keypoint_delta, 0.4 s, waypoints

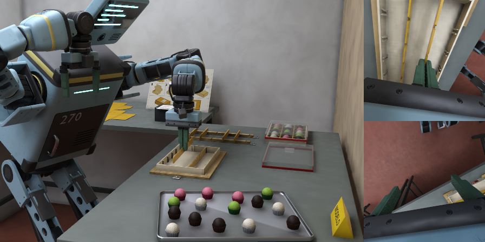R -312 213 1388, 0 100 0, 59 0 81, 110. L 9 404 1432, 1 100 2, -96 0 27, 2. Base. Camera 458, 0 22 98, 100 -1 0

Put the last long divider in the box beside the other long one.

R500500500 L499506500496500501505500498
